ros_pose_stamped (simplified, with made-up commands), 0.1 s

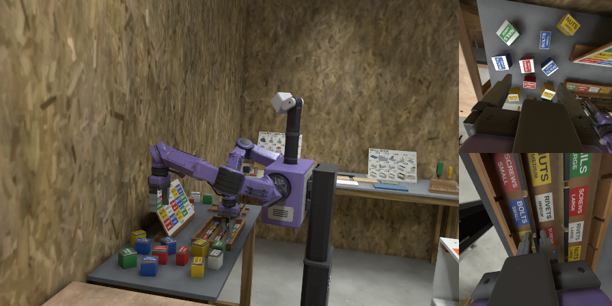R 308 71 32, 0 0 -100, 99 12 0, 20. L 480 412 220, 0 0 -100, 6 -100 0, 94. Base. Camera -260 1718 682, 33 -93 -16, -94 -34 5
right_pose: {position: {x: 0.3080, y: 0.0709, z: 0.0319}, orientation: {x: 0.662, y: 0.749, z: -0.001, w: 0.001}}
right_gripper: {position: 0.0202}
left_pose: {position: {x: 0.4800, y: 0.4118, z: 0.2202}, orientation: {x: 1.000, y: 0.031, z: -0.001, w: 0.001}}
left_gripper: {position: 0.0940}
base: {forward: 0.0000, left: 0.0000, turn_left: 0.000}

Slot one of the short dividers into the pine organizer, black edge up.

right_pose: {position: {x: 0.3081, y: 0.0711, z: 0.0468}, orientation: {x: 0.662, y: 0.750, z: -0.001, w: 0.001}}
left_pose: {position: {x: 0.4799, y: 0.4116, z: 0.2204}, orientation: {x: 1.000, y: 0.031, z: -0.001, w: 0.001}}
